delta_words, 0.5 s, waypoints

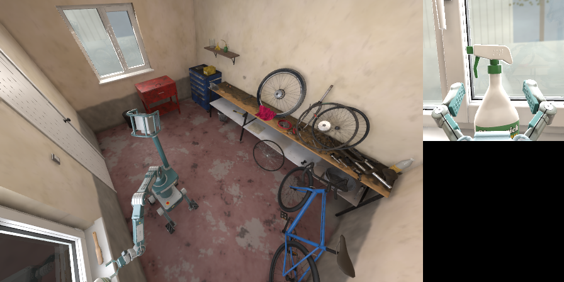R -665 1242 -8, -64 -43 -63, -70 -1 71, 69. Base. Camera 2279, 0 74 68, 100 0 0

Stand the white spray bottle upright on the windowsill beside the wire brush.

R right 16 up 16 away 16 tipaway 0 open 1 B500500500
